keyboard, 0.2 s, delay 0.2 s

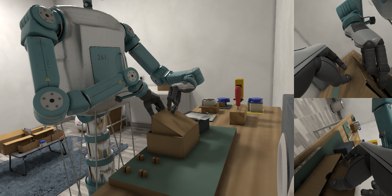R 40 234 792, 38 89 -24, 53 0 85, 35, tips 16 12 125, 15 80 125, 6 44 74. L 82 189 759, -37 84 -41, 45 54 71, 6, tips 14 -32 124, 16 -63 125, 6 -43 74. Base. Camera 1139, -1 18 98, 100 8 0

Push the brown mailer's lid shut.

R> a6 r1 w4 x8 thumb 0 3 0 index 1 -2 1 L> f1 w1 z3
